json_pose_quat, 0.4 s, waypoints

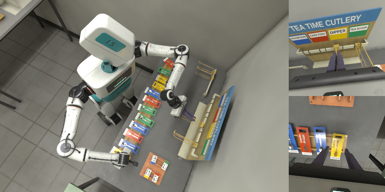R 463 -309 72, -14 -3 -99, 22 -98 0, 67. L 631 160 311, 76 25 -60, 31 -95 0, 4. Base. Camera 543 -257 1311, -21 29 -93, 71 70 5
{"right": {"position": [0.463, -0.309, 0.072], "rotation": [0.007, 0.991, 0.110, -0.070], "gripper": 0.067}, "left": {"position": [0.631, 0.160, 0.311], "rotation": [0.071, -0.883, -0.139, -0.443], "gripper": 0.004}, "base": [0.000, 0.000, 0.000]}

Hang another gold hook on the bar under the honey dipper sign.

{"right": {"position": [0.463, -0.308, 0.073], "rotation": [0.006, 0.991, 0.110, -0.070]}, "left": {"position": [0.639, 0.144, 0.311], "rotation": [0.069, -0.882, -0.137, -0.446], "gripper": 0.000}}
